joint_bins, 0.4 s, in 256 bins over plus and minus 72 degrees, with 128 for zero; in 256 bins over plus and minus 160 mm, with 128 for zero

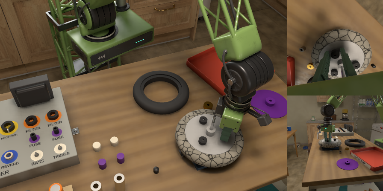R joints 1 35 103 0 41 147, 837 -16 66, 0 0 -100, 53 -85 0, 31. Torso joints 567. Base. Camera 1106 -507 769, -55 40 -73, 58 81 0

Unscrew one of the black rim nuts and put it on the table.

128 128 128 128 128 159 0 128 128 128 128
